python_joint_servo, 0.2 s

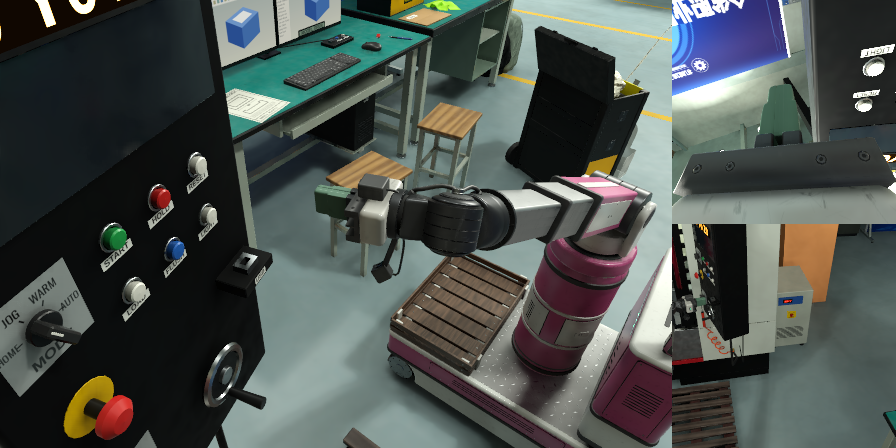R joints -81 115 143 194 -75 -70 62, 233 839 1275, 96 28 -7, -28 96 1, 0. Camera -130 1266 1693, 48 -60 -64, -78 -63 0
arm.servo_j([-1.422, 2.006, 0.143, 0.194, -1.316, -1.213, 1.085])
arm.gripper.move(0.000)

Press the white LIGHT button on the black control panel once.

arm.servo_j([-1.466, 1.984, 0.162, 0.213, -1.397, -1.214, 1.129])
